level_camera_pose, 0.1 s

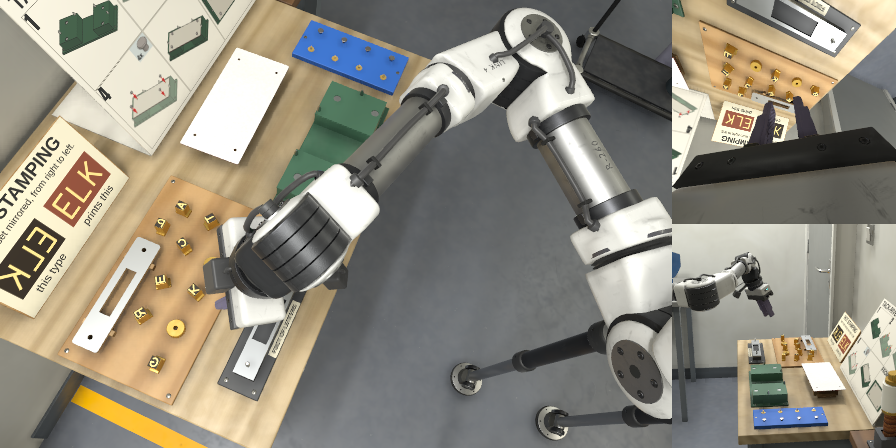R -75 607 177, -39 92 8, 20 17 -96, 27. Base. Camera 771, 9 91 40, 99 -10 0
R481652294461592508520517404027 B500500500

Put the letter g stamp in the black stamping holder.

R470657286467594504498503400027
